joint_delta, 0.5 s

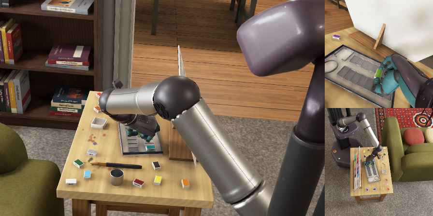R joints -29 49 -23 74 -26 65 139, 646 15 26, 34 -10 -94, -29 -96 0, 14, tips 18 26 107, 17 66 108, 7 44 63, -10 41 57, -22 41 51. Torso joints 546. Base. Camera -326 554 818, 72 -45 -52, -48 -87 9

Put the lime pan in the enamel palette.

R509491495531500490514486t500507497i501492497m500500500r500502499l501499500
